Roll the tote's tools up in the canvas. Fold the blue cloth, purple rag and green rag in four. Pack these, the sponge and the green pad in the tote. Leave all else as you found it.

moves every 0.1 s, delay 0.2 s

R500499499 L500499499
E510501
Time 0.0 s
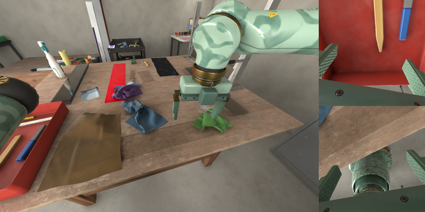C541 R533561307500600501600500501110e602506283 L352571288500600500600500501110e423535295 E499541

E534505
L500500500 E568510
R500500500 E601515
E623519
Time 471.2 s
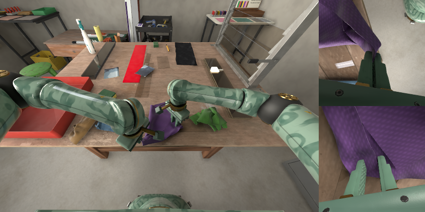C550 R526620322503600496443505582017e591560296 L485606292499599512450510414002e415543298 E500550

R498501502
R498501502500500500497
R498501502
R499501502500500500496
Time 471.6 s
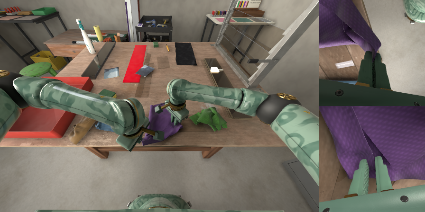C550 R525620323503600496443505582010e590560296 L485606292499599512450510414002e415543298 E500550

R499501502
R500502502
hold
R500501500
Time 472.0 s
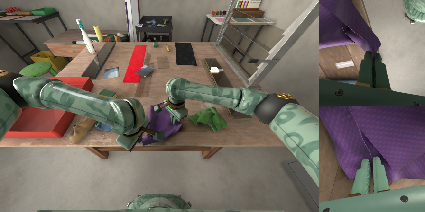C550 R525620324503600496443505582006e589560297 L485606292499599512450510414002e415543298 E500550

R500501500
R500501500500500500490
hold
R500500500
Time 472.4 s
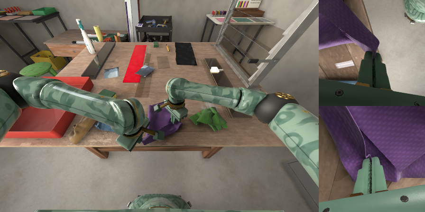C550 R525620324503600496443505582001e589560296 L485606292499599512450510414002e415543297 E500550

R500501500
hold
hold
hold
R500501499
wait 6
R500494499 L501498506
R501486498 L503496512
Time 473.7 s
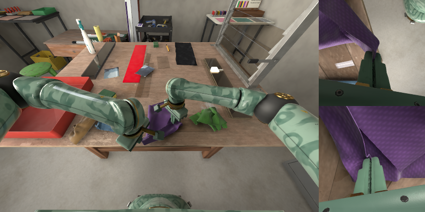C550 R525620324503600496443505582001e589560297 L485606292499599512450510414002e415543298 E500550

R503479497501503500500 L503494518499497500500
R505477496501508500500 L501492520499493499500
R506478496501513500500 L500490521499489498500
R506480496502516501500 L499490520499486498500
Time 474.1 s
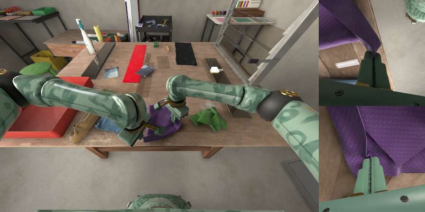C550 R525615323503600496444504583001e590557297 L486605297498599512451509413002e415542298 E500550

R507481497503517501500 L498490521499485499500
R507481496503517501500 L498490521498486499500
R508481496502517500500 L498490521498486498500
R508480497502518500500 L498490521498485498500
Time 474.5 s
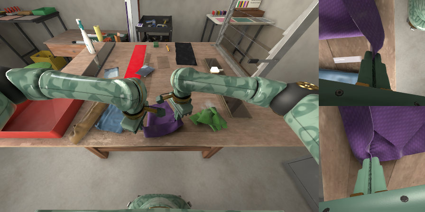C550 R528607322501600499463501593001e595550297 L485601306499600510468509406002e414539297 E500550

R507480498503518501500 L498489519499485498500
R507479498503516501500 L498486517499486498500
R506475499503512500500 L498481516500489499500
R505470500503508500500 L497475514501493499500
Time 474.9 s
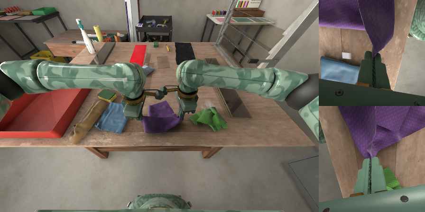C550 R531599321500600503488497599001e599543296 L484597314500600506489506401002e414536297 E500550

R504466503503504500500 L498469511503497500500
R504465505503501500500 L498465507504499500500
R502464505503500500500 L498464505504500500500
R502463505504500500500 L497463505503500500500
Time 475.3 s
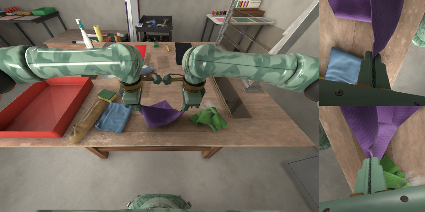C550 R533587321500600508500492600001e602534295 L483587320500600508500508400002e414529297 E500550

R502463506504500499500 L497463506503500501500
R502463506503500500500 L498463506503500501500
R502463506503500500500e500481496 L498464505504500500500
R502463506504500500500 L498463505504500500500e501482495
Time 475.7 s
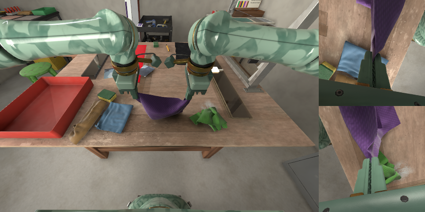C550 R534570324500599513500487599001e602522293 L482570323500599513500513401002e414517295 E500550

R502463506504500499500 L498463505504500500500
R502465505504500499500 L498464505503500500500
R502470504503500500500 L498470504503500500500
R501478503502500500500 L499478503
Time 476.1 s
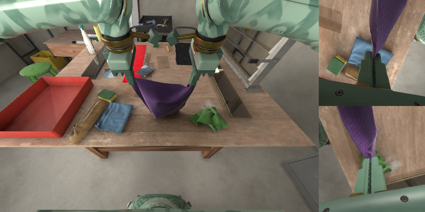C550 R535557326500598517500483598001e602515292 L482557325500598518500518402002e414511293 E500550

R501488502501500500500 L500489502
L500496500501500500500
hold
hold
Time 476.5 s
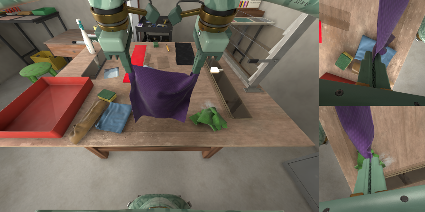C550 R535547327500598520500480598001e601510291 L481548327500598520500520402002e414506291 E500550

hold
hold
hold
hold
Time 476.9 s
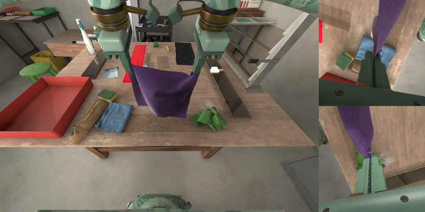C550 R536547327500598520500480598001e601510290 L481547327500598521499521402002e414506291 E500550

hold
hold
hold
hold
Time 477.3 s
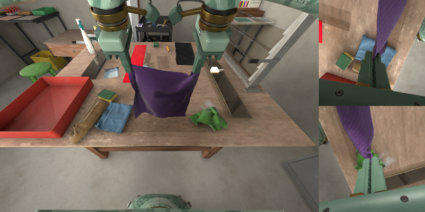C550 R536547327500598520500480598001e601510290 L481547327500598521499521402002e414506291 E500550

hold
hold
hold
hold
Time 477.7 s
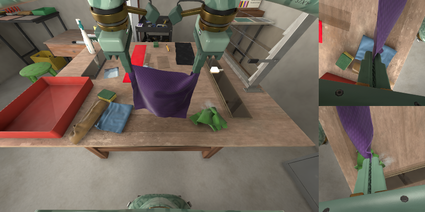C550 R536547327500598520500480598001e601510290 L481548327500598521499521402002e414506291 E500550

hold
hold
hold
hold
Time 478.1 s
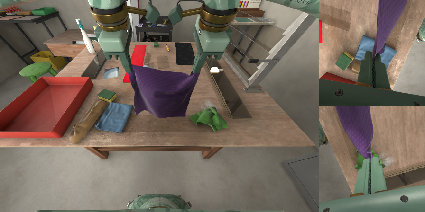C550 R536547327500598520500480598001e601510290 L481548327500598521499521402002e414506291 E500550

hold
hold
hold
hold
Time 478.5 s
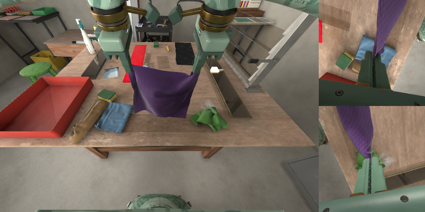C550 R536547327500598520500480598001e601510290 L481548327500598521499521402002e414506291 E500550

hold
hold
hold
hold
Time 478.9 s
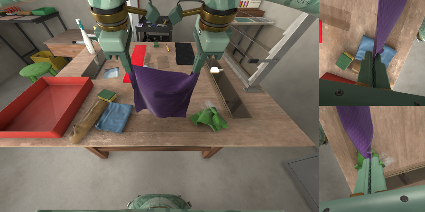C550 R536547327500598520500480598001e601510290 L481548327500598521499521402002e414506291 E500550

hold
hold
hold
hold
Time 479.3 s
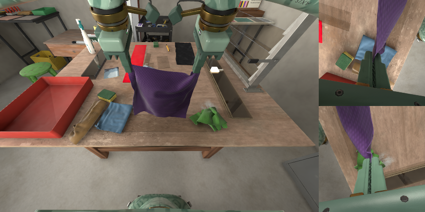C550 R536547327500598520500480598001e601510290 L481548327500598521499521402002e414506291 E500550

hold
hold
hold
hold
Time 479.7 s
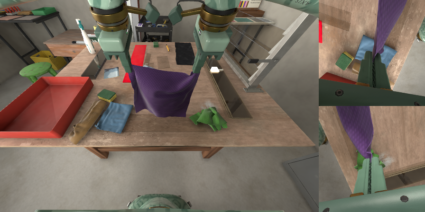C550 R536547327500598520500480598001e601510290 L481548327500598521499521402002e414506291 E500550

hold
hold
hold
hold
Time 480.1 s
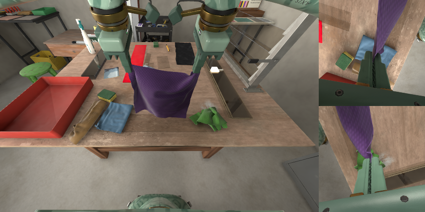C550 R536547327500598520500480598001e601510290 L481548327500598521499521402002e414506291 E500550

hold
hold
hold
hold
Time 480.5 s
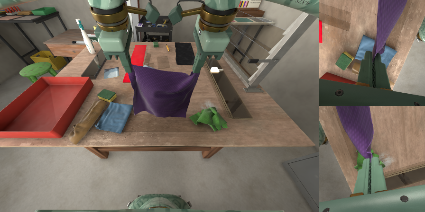C550 R536547327500598520500480598001e601510290 L481548327500598521499521402002e414506291 E500550

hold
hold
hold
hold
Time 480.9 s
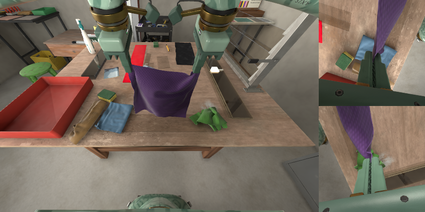C550 R536547327500598520500480598001e601510290 L481548327500598521499521402002e414506291 E500550

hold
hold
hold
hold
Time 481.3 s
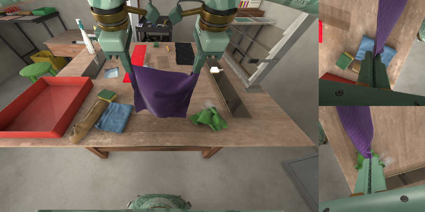C550 R536547327500598520500480598001e601510290 L481548327500598521499521402002e414506291 E500550

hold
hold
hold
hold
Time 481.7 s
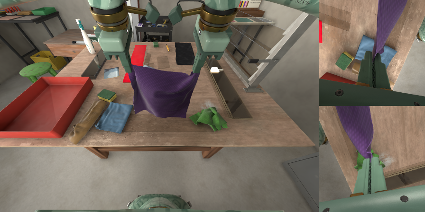C550 R536547327500598520500480598001e601510290 L481548327500598521499521402002e414506291 E500550

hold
R500501493 L499502494499500498500
R501504487 L498504487499500495500
R502506479499500500500 L496506479499500491500
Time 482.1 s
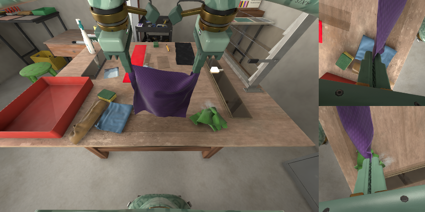C550 R536547327500598520500480598001e601510290 L481548327500598521499521402002e414506291 E500550

R502508474498500500500 L495509474498500489500
R502512473497501500500 L495513474497500488500
R502516476497501500500 L496517476496500490500
R501522486496500500500 L498521487496500494500
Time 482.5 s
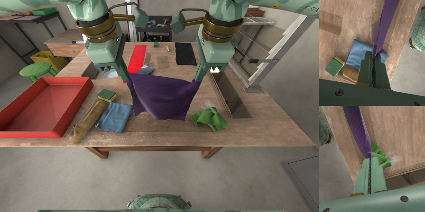C550 R536550319500598519500481598001e604510289 L480551318513597519502519402002e406510288 E500550

R501525498496500500500 L499524498496501498500
R500523511496500500500 L500523512496501499500
R500519520497500500500 L500520520497501500500
R500516525498500500500 L500517524498500500500
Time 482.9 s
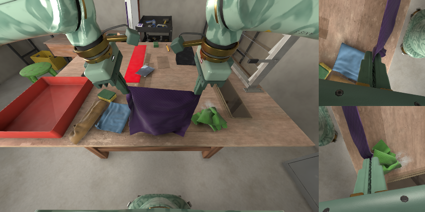C550 R537560315500599514501486599001e606513289 L479560314520597513502513401002e399518286 E500550

R500515526498500500500 L500515525498500500500
R500515525e491518509 L501515525
R500516524499500500500 L500516525499500500500
R500518524 L500517524
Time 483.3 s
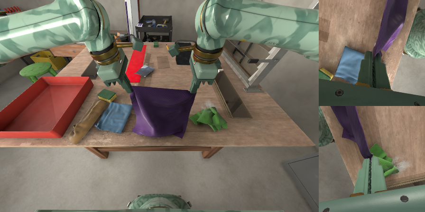C550 R537567325500600510500490600001e603520292 L479567324521597509502509400002e402524290 E500550

R500519523 L500519522500500500500
R500520522 L500520522
R500520521 L500521522
R500521521 L500521521
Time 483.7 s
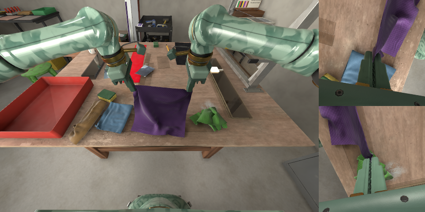C550 R537575335500600508501492600001e600527296 L479575334521598508501508400002e406530293 E500550

R500521521 L501521521
R500521521 L501520521
R500520522 L500521521
R500521522 L500521521
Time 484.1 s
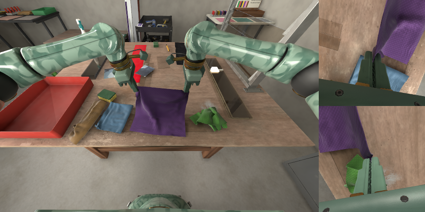C550 R537584344501600508501492600001e596534298 L479584343521598508501508400002e410536295 E500550

R500521521 L500521521
R499521520 L501521521
R500521521501500501500 L501521520
R500522521 L501522520
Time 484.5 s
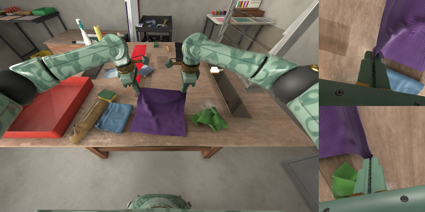C550 R537593353501600508501492600001e591541300 L479594352520598508501508400002e415542297 E500550

R500521520 L500520520
R499517516 L500517516
R499512512 L500512511
R500505506 L501506506
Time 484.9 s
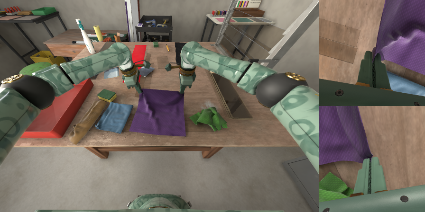C550 R537602361500600508501492600001e584547301 L479603361520598508501508400002e422547299 E500550

hold
hold
hold
hold
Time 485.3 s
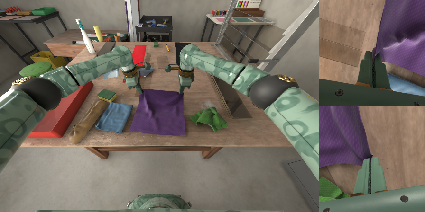C550 R537604364500600509501491600001e581549301 L479605363520598509501509400002e425549300 E500550

hold
L500498499
L500498500
hold
L500499500
hold
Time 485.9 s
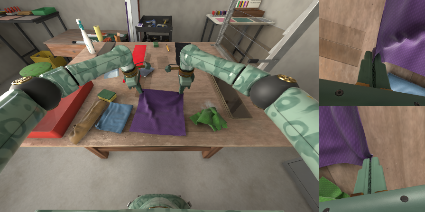C550 R537604364500600509501491600001e581549301 L479605363520598509501509400002e425549300 E500550

hold
L499499499
L497499500
R500499499 L496499500
L496499500
R501498499 L496499500
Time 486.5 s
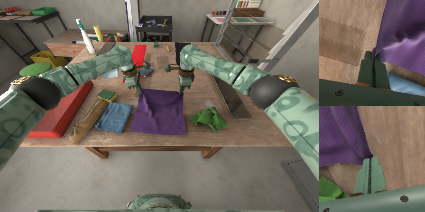C550 R537604364500600509501491600001e581549301 L478605363520597509501509400002e424549300 E500550

L496498500
R501499499 L496498500
R501499498 L496498500
L496499500
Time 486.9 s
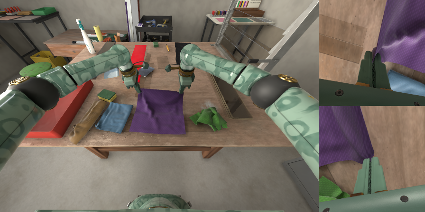C550 R537604363500600509501491600001e582548301 L476605363520597509501509400002e424549300 E500550

L496499500
R501499499 L496499500
R502499499 L495499500
R502499499 L495499500
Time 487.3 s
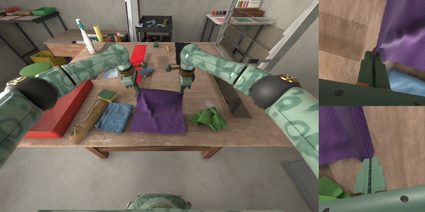C550 R537604363499600509501491600001e582548301 L475604364521597509501509400002e423549299 E500550

R500499499 L501499499
R500500500
hold
hold
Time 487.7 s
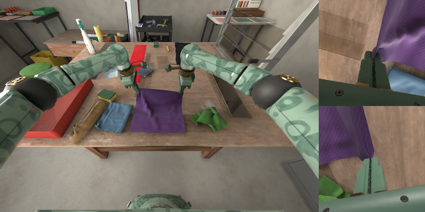C550 R537604363499600509501491600001e582548301 L475604364521597509501509400002e422549299 E500550

hold
hold
R501497495 L499497495
R501494490501500499500 L499494490
R500490483502500499500 L498490483501499500500
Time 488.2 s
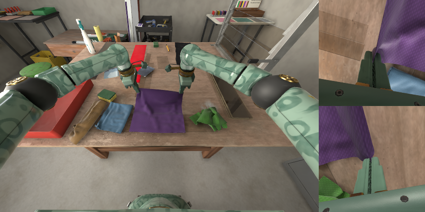C550 R537604363500600509501491600001e582548301 L475604364520597509501509400002e423549299 E500550

R499488478502500499500 L498487477502499500500
R499488475502500500500 L498487474502500500500
R499489474 L499489474502500499500
R499492474502500499500 L499492474503500499500
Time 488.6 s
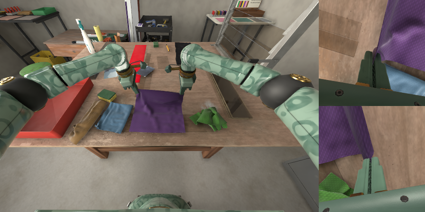C550 R537600357500599512501488599001e588547300 L474601358520597511502511401002e416548297 E500550

R499495473503500499500 L498495474503499500500
R499499473505500500500 L498499474504499500500
R500503473505500500500 L499502475505499500500
R500506473506500500500 L499505475506499500500
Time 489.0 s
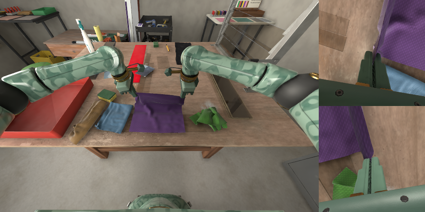C550 R536597347501599516500484599001e596545297 L474598347521597515503515401002e407546293 E500550

R500507474506500499500 L498507475506498500500
R500508474506500499500 L498508475506498500500
R500509474505500500500 L498509477506499500500
R500511475506500500500 L498511478506499500500
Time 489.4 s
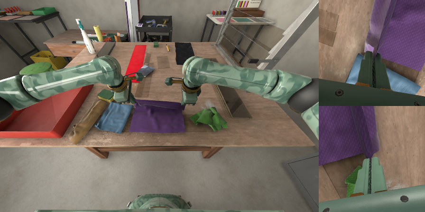C550 R536600335501597525500474597001e603546294 L474600336520595525505524403002e399548287 E500550

R500513476506500500500 L498513479506499500500
R500515478505500500500 L499515480505499500500
R500516479505500500500 L499516481505499500500
R499518480505500499500 L499518482505499500500
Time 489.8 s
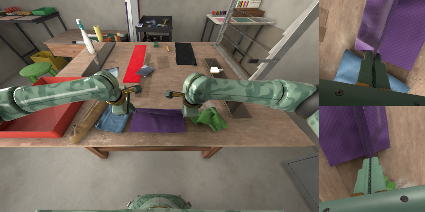C550 R535604327500594533500467594001e606549292 L473604329520593532506531405002e395551284 E500550

R499517481505500499500 L499518483505498499500
R499514484504500500500 L500514486505499499500
R500511488504500500500 L500510489504499500500
R501506493 L500505494
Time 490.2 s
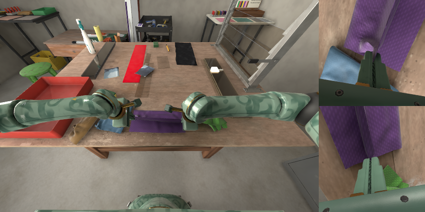C550 R535611319500592539500461592001e606554290 L473612322519590539508538408002e393556280 E500550

hold
hold
R500501498 L499501498
R499503496501500500500 L499503495501500500500
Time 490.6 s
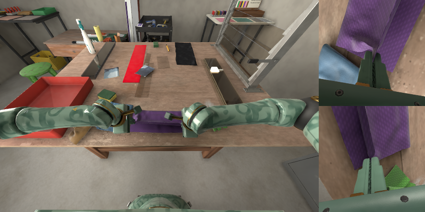C550 R535614316500591542500458591001e607557289 L473614319519589542509541409002e393559279 E500550

R499505493502500500500 L499505492502500500500
R499506491502500500500 L499506491503500500500
R499506491502500500500 L499506490503500500500
R499506491502500500500 L499506490503499500500
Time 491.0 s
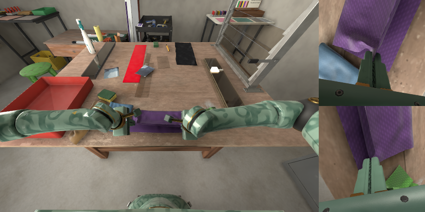C550 R535615314500590544500456590001e606558289 L473616317519588543509542410002e392560278 E500550

R499505493502500500500 L500505491
R499503495 L500504493501500500500
R500501497501500499500
hold
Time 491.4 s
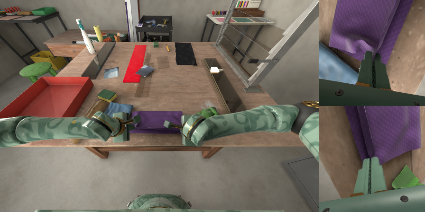C550 R534618311500589546500454589001e606560289 L473618313518587546509545411002e392563276 E500550

hold
hold
hold
R500499499500501500510 L500499499501500500510
R500499499500501500516 L500498499501500499516
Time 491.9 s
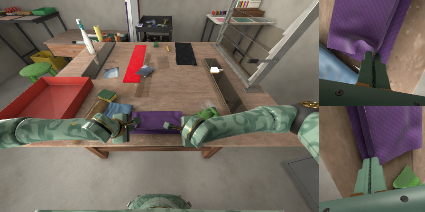C550 R534618310501588547500453588001e605561289 L472619313519587546509545411002e392563276 E500550

R500498499 L500497499
R500498499500500501500 L500497499500499500500
hold
R501499500
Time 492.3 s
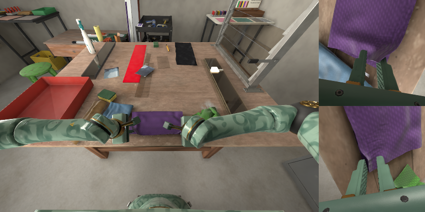C550 R534618310500588547501453588017e605561289 L472618312519586547510546412018e391563275 E500550

hold
hold
R499497496500500500503 L500497496500501500503
R500493492499500499505 L500493492498501500505
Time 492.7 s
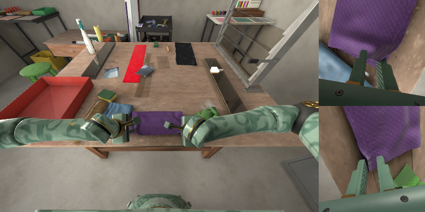C550 R534617310500589547501453589017e606560289 L473618312519586547510546412018e391563276 E500550

R501486490496500499500 L498487490496501500500
R504482490494499500500 L496483490494501500500
R506480495493500500500 L492480495493502500500e493477501
R508479500493500500503 L490479498493502501503e491476500
